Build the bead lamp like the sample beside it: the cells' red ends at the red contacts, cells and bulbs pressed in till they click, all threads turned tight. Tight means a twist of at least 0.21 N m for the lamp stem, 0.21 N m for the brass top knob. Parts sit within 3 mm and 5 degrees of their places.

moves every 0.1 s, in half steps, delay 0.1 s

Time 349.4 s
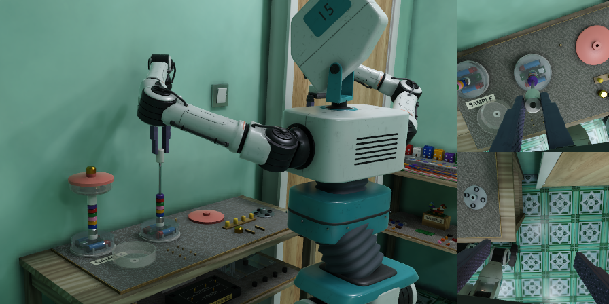C512 R589576712500600500580500560128e657537695 L451583632500600500580500560025e458537561

hold
hold
L500514500
L500530500
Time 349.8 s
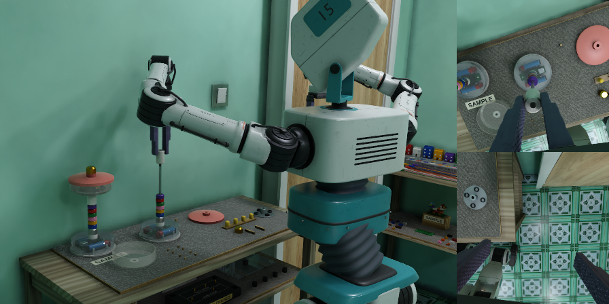C512 R589576712500600500580500560128e657537695 L451583632500600500580500560025e458537561

L500546500
L500556500
L500562500
L500562500e496518488
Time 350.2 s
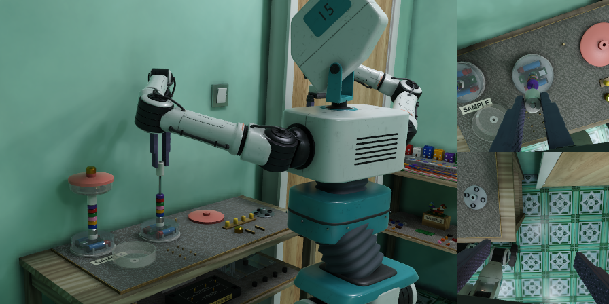C512 R589576712500600500580500560128e657537695 L451594632500600499580500560025e457541559

L500558500
L500550500502500500511
L500536500
L500520500
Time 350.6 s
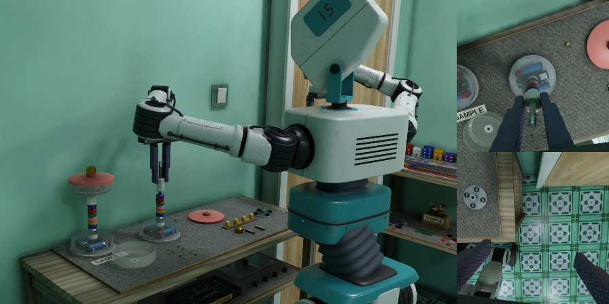C512 R589576712500600500580500560128e657537695 L451607632500600500580500560025e456545558

L500506500
hold
hold
L500500500
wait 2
L502492498
L508486492500498500500
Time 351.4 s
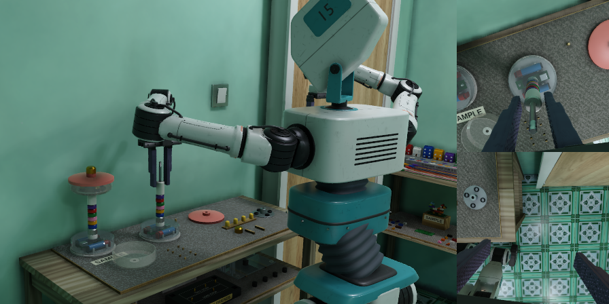C512 R589576712500600500580500560128e657537695 L451608632500600500580500560036e456546557

L525492477500496500500
L545504466500494500500
L565520475500492500500
L584534497500490500493
